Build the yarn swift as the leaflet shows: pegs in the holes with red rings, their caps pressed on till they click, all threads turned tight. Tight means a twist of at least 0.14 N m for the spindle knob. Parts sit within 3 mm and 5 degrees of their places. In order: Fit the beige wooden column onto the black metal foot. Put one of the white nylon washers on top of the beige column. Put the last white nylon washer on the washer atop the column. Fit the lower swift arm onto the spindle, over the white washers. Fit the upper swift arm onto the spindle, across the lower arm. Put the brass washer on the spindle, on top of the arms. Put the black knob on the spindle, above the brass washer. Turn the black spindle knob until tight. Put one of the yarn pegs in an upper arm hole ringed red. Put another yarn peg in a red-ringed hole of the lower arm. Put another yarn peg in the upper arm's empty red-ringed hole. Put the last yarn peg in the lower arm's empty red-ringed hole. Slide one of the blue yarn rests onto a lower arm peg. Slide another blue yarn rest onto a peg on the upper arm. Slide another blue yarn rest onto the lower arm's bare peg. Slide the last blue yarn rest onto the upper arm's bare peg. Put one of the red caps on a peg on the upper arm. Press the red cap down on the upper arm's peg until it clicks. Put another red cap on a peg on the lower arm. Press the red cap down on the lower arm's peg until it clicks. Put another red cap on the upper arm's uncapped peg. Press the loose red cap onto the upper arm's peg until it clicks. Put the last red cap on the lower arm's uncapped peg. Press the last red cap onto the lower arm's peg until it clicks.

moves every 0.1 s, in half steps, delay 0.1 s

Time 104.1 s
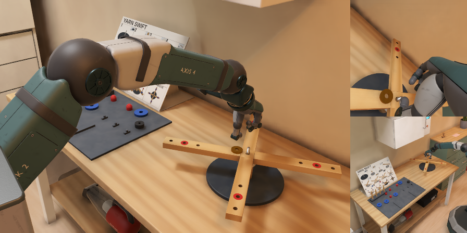C530 R548628448500600500575500566021t516521607i517570608m506544574e466551369

hold
hold
hold
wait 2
R496508500
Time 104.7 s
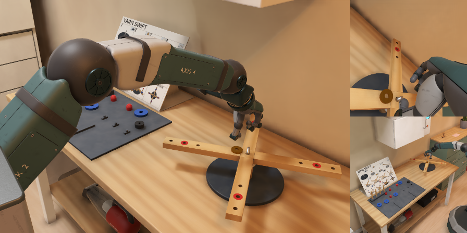C530 R548628448500600500575500566026t517518606i516575608m506544574e466551369

R490516503500498500500
R486524507
R486526507500498500500
R488528507500498500500
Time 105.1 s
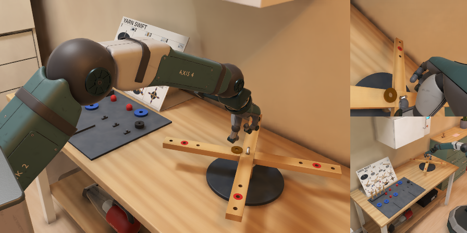C530 R547631448500600500575500567026t516518606i516575608m506544574e465551370

R490528505500498500500
R492528504500498500500
R496528502
R498528500
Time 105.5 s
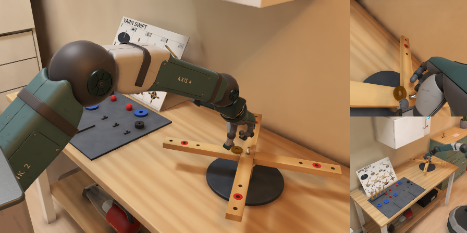C530 R545637449500600500574500568026t516518606i516575608m506544574e466552371

R500528498
R500518500
hold
R500500500
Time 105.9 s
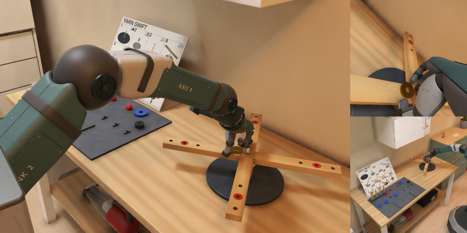C530 R544643449500600500574500568026t516518606i516575608m506544574e467554372

hold
hold
R500500500
hold
R500502500
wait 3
Ri500499499
Rt500504500i501495500
hold
Ri500495500
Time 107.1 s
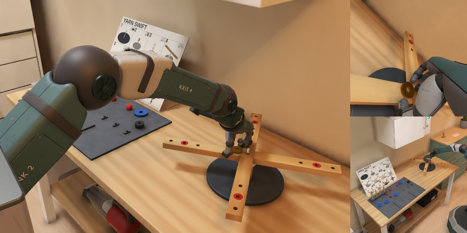C530 R544643449500600500574500568025t516519606i516574607m506544574e467554372

Rt500502500i500495500
Rt500502500i500495500
Rt500497500i501495500
Ri501495500
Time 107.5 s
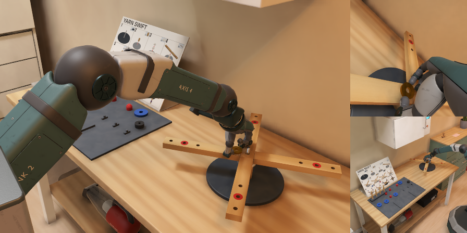C530 R544643449500600500574500568018t516523606i517567608m506544574e467554372

Ri501495500
Ri500495500
Ri500495500
Ri500498500
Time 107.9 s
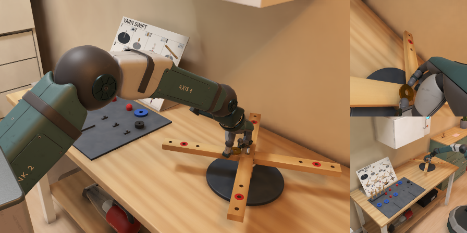C530 R544643449500600500574500568018t516519606i518562608m506544574e467554372

Rt500502500m500500499
Rt500504500i500498499m500500497
Rt500504499
Rt501504499i501496498m500500497
